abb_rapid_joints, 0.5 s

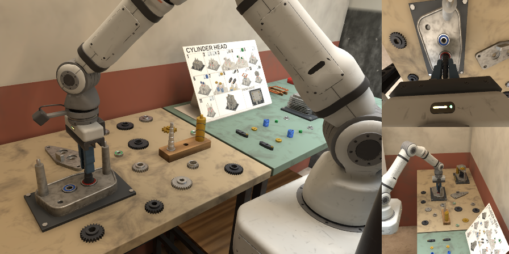R joints -43 39 97 0 44 129, 476 384 78, 1 0 -100, 100 7 1, 15. Torso joints 500. Base. Camera -183 575 496, 73 -54 -42, -58 -81 6
MoveAbsJ [-42.7,38.9,96.6,-0.3,44.4,128.8], vmax, fine, tool0;
g_MoveTo 15.2;
Set_torso [499.8];
Set_base [0.0,0.0,0.0];

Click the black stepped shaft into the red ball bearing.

MoveAbsJ [-42.7,39.2,96.6,-0.2,44.4,128.7], vmax, fine, tool0;
g_MoveTo 7.8;
Set_torso [498.6];
